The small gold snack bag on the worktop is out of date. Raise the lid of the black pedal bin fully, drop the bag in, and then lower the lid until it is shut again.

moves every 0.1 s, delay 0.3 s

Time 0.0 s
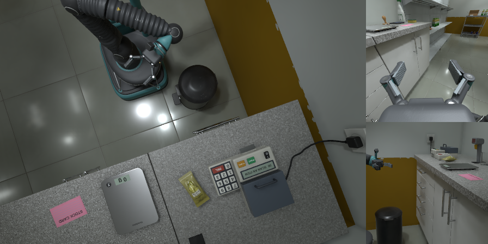C587 R456726309433507426426498567096e403705376

hold
R500503500501501499500
R501508499502503497500
R502516498503507493500
R504523497504511490500
R505528497505513489500
R505529498505513488500
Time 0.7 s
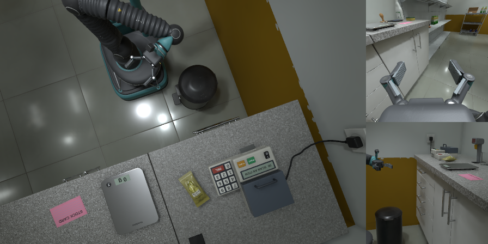C587 R456728308431510429428499569096e404705376

R506529500506513488500
R506529500506514488500
R507529500506514488500
R507529501505514488500
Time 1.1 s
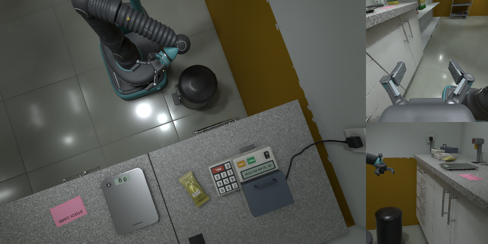C587 R458741307421529446444505583096e416704373

R507529501505514488500
R507528501505514489500
R508528502505514489500
R508528502505515489500
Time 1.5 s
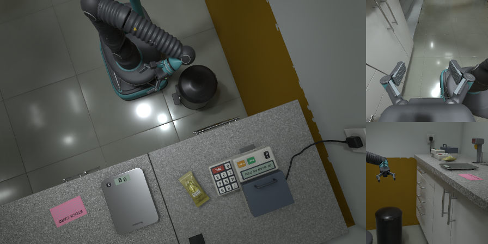C587 R461752308418544463461506592096e423704370

R508527502505515489500
R509527502505514489500
R509527503505514488500
R509527502505515489500
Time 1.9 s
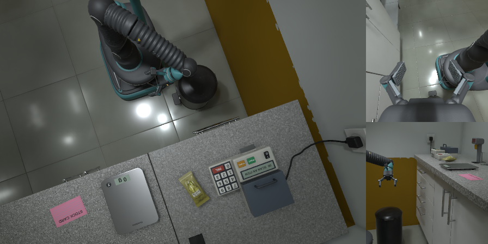C587 R464764308421559484483503598096e429704366

R509526502505515489500
R510527503505515489500
R510526503505515489500
R510526503505515489500
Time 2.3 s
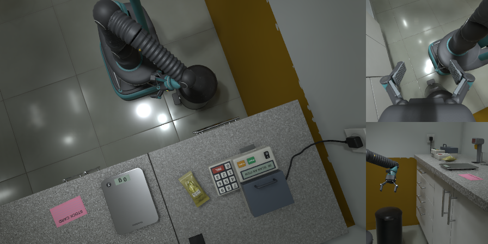C587 R468775309430571505504497600096e434705361

R511526503505515489500
R511525503505515490500
R511525502504515490500
R511525502504515490500
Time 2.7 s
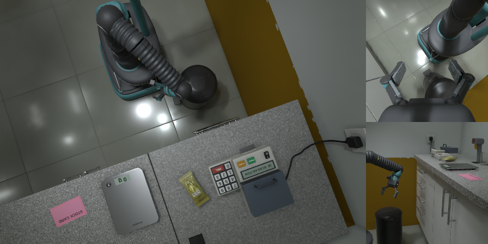C587 R473788311447581527527486595096e437706356

R511525503505516489500
R512525503505516489500
R512524502504515490500
R512524502504515490500
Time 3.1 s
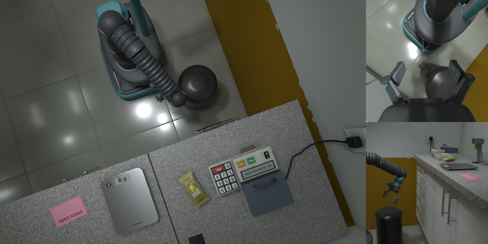C587 R477797312464584540543477587096e438707352

R512524502504515490500
R512523502504516490500
R512523503504516490500
R513523503504516490500
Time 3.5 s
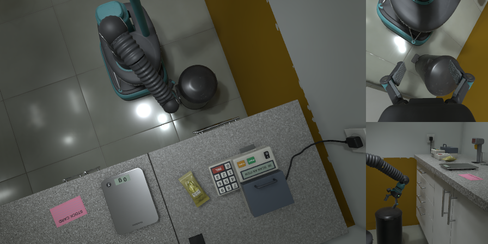C587 R482808313487585552557464574096e438708348

R513523503504515490500
R512522503504516490500
R512522503504516490500
R512521504504516490500
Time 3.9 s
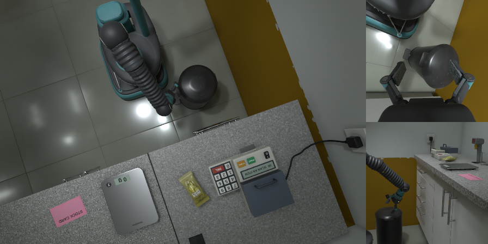C587 R488818314511581557566451557096e439710343

R512520505504516491500
R511520506504516491500
R510517506504514492500
R507512505503510494500
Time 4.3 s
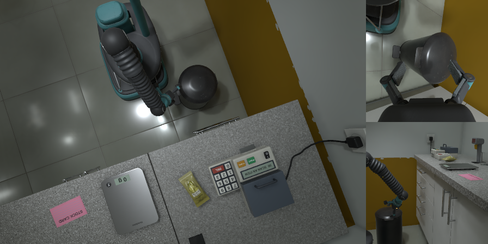C587 R493827316535574557569438538096e439711338

R504508503502506496500
R502504501
R501501501500502500500
R500500501500501500500
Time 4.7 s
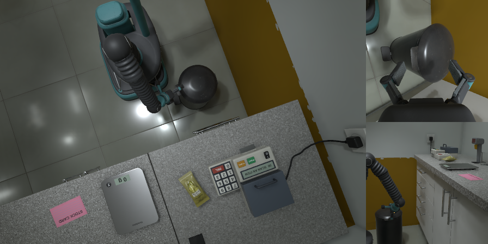C587 R497834318553567553568429521096e441714332

hold
hold
R501501500
R503506500500499500500
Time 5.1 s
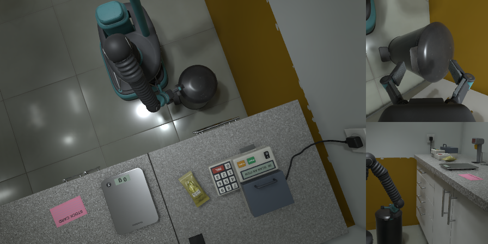C587 R497834318554566552568429520096e441714332

R506512500
R511519503500499500500
R514522507500498500500
R514521511
R512515511
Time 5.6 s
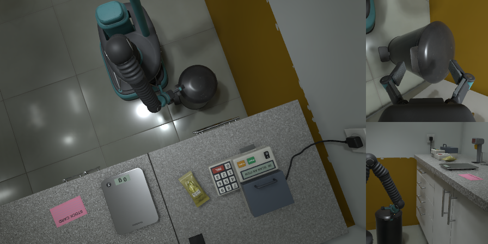C587 R498837318553566553567429521096e443715330

R509502508
R507488504
R504475501499500501500
R503468501
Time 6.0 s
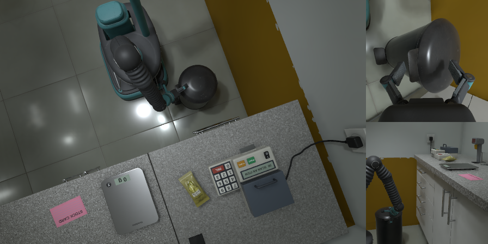C587 R504845322552566554567429522096e450720325

R505458501
R509452502500500501500
R513448503499500502500
R516449505
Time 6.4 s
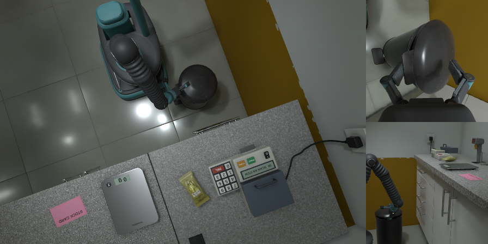C587 R506835323552567553568430522096e445713336

R520451506500500501500
R524454507500500501500
R529456509500500501500
R532459510500500501500
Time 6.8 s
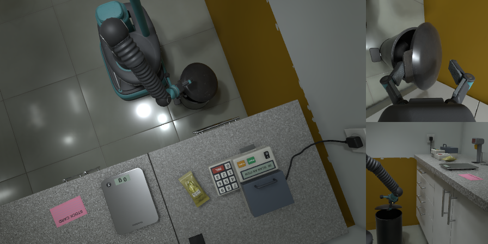C587 R511816325550569552570432523096e438708348

R536462511500500501500
R539466512500500501500
R541470513500500501500
R543474514500500501500
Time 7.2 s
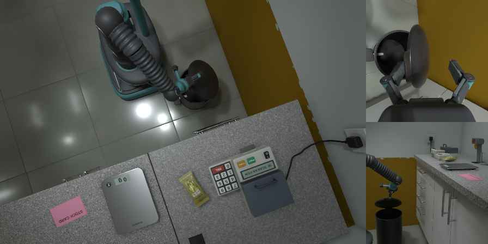C587 R523797328549570552571434523096e435706355

R546478515499500501500
R547482515
R546487515500500501500
R544491514
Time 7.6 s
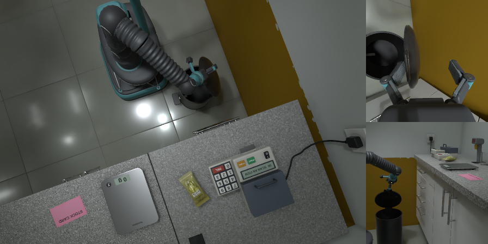C587 R540784334547572551573436524096e440707356

R537494512500500500500
R530497509
R523499507500501500500
R517501505
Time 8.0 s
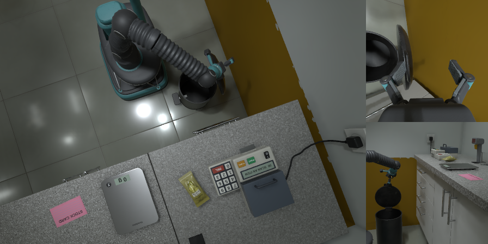C587 R559778340545574551574438525096e451710354

R511500503
R507500502500500500500
hold
hold
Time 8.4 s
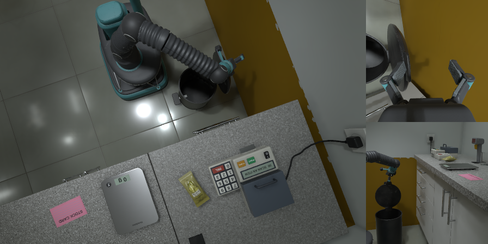C587 R570778343544574550575438524096e458713354

hold
hold
hold
R498494497501503500500
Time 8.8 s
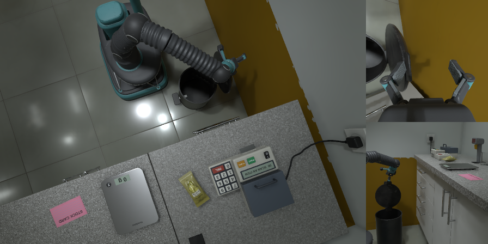C587 R571778344544574550575439524096e460714353

R495487494503506500500
R490477487505511500500
R488470481507515500500
R486466477507517500500
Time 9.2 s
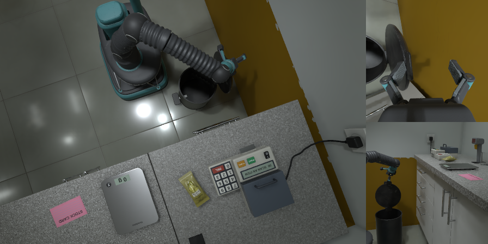C587 R571776343546574550576438522096e459713353

R486468474507518500500
R485469470507518500500
R485470468508517500500
R485470467508517499500
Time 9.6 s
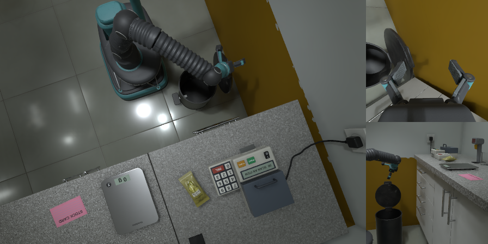C587 R566764335556569546578437499096e451710354

R485471465507518499500
R485471464507518499500
R485472464507518499500
R485473464507518499500
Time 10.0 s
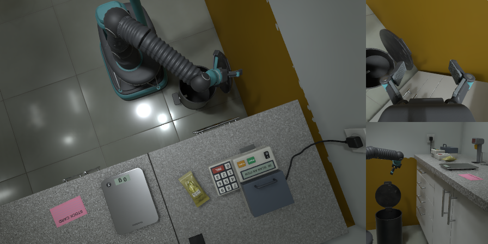C587 R559751321567564537574439472096e443708355

R485473463507518499500
R484474462507518498500
R484475463507518498500
R484475463507517498500
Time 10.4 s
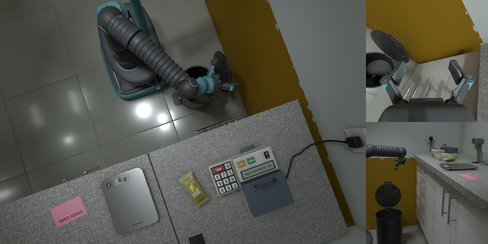C587 R553739306576560525562442447096e437706356

R484475462507517498500
R483476461507518498500
R483477461507518497500
R483478461507518497500
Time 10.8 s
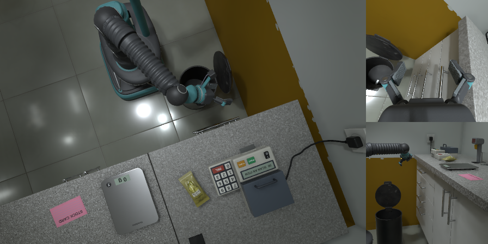C587 R546729290582556511545448428096e434706355

R483479461507518497500
R483480460507518497500
R482481459507518496500
R482482460507518496500
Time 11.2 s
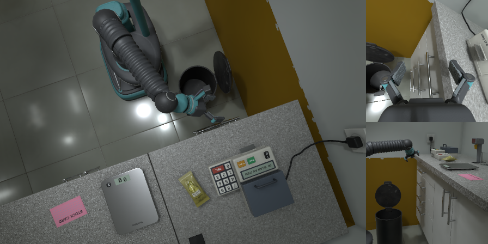C587 R539719273585552495522455413096e433706353

R482483460506518496500
R482485459506518496500
R481486458507518496500
R481486459507518495500
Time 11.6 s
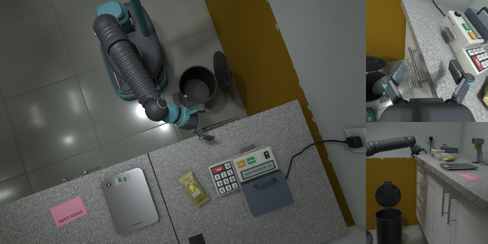C587 R532711256584549478497465407096e433707349

R481488459506518495500
R481489460506517495500
R481492459506517495500
R481494459506518494500
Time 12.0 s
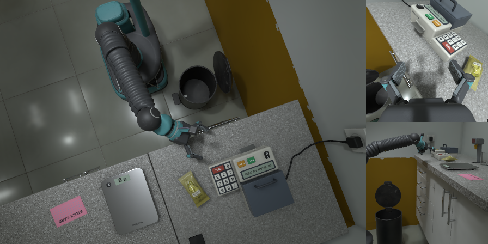C587 R524705239580547462471475408096e435709342

R481496459506518494500
R481499460506517494500
R482502463506516494500
R486503471505513495500
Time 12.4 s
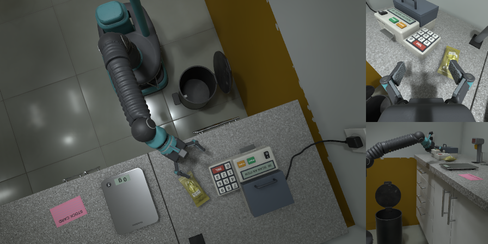C587 R516702221572546447447487416096e436712334

R491503479503510496500
R495502488501506498500
R497501494
R499500498500501500500
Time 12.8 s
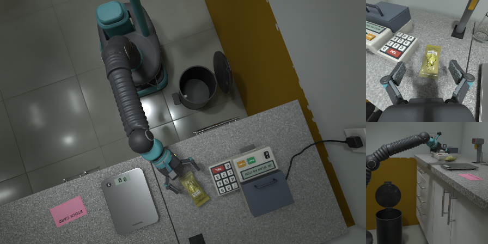C587 R509703207563546437430498428096e438717325

hold
hold
hold
R504506496
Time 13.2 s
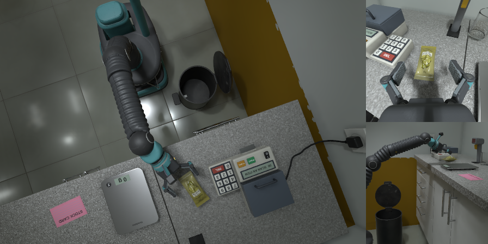C587 R508703205561545435427500431096e439718323

R509513491
R514520487
R516521485
R515521486
R512516488500501500470
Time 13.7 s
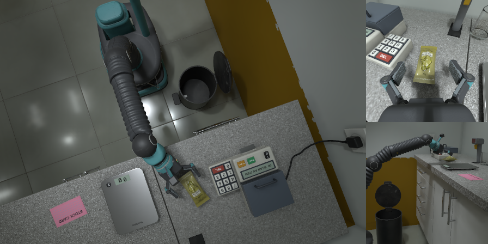C587 R510707202561545435427500431096e440719322

R508511492
R506509494
R503504497
R501501499
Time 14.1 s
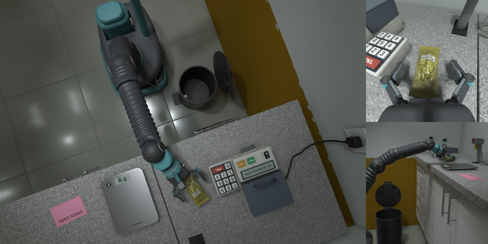C587 R516714197561545435427500432096e443722317

hold
R500500500500500500476
hold
hold
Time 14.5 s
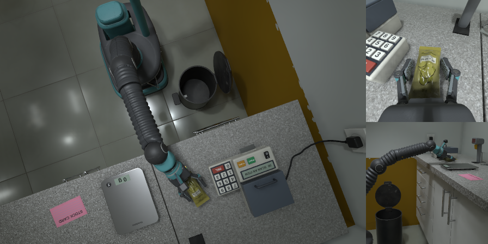C587 R517716196561545435427500432066e444724316

hold
hold
hold
R498493503
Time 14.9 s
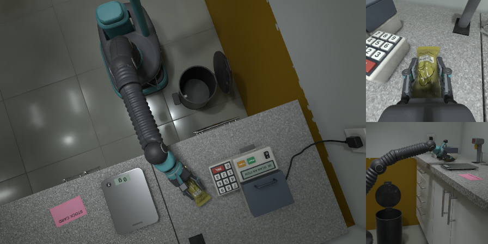C587 R518716196561545435427500432042e444724316

R496484507
R493472512
R492467515
R493471513
R496481508
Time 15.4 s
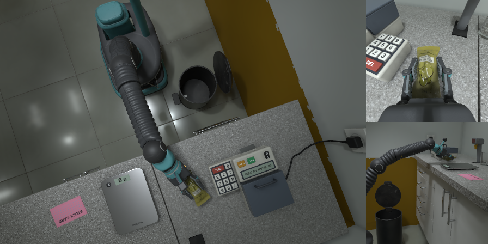C587 R516712198561545435427500432042e444723316

R498492503
hold
hold
R498498509500498500500
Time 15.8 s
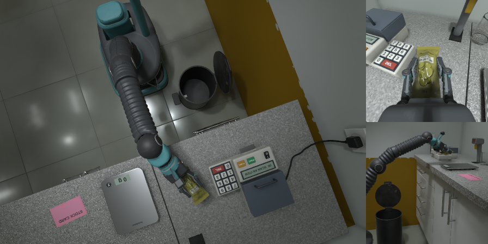C587 R514701202560546435427500432042e444723316

R496496520500495501500
R492494536501492501500
R490496547501489502500
R490495554501488502500
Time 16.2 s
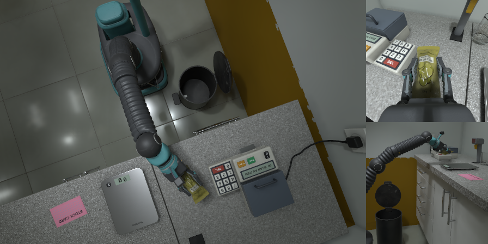C587 R513700206562546437429499430042e442720320

R492498555501487502500
R494502556501486502500
R496506556501486502500
R498512555501486503500
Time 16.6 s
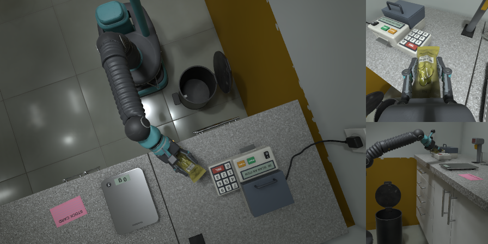C587 R509699227571548448442498419042e433710339

R500516554501485503500
R503522551501485502500
R505529548501485502500
R506535544501486503500
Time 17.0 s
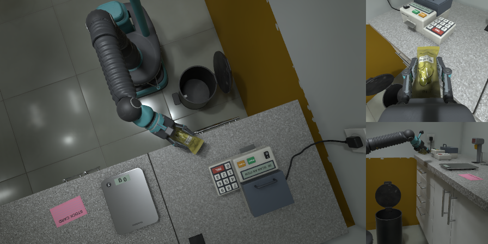C587 R508702248578550461456497410042e427706352

R506539540501486503500
R508542536501487503500
R508544533501488502500
R508546531500488502500
